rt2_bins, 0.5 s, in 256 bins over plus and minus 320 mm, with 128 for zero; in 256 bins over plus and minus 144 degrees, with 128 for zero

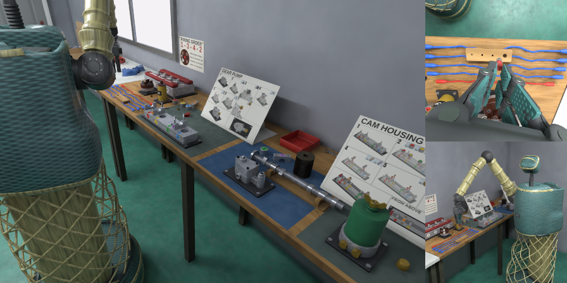R 707 -244 196, 1 0 -100, 99 17 1, 10. Base. Camera -1066 -392 641, 84 -23 -49, -26 -97 2

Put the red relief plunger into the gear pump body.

0 117 128 135 128 128 128 255 128 128 128
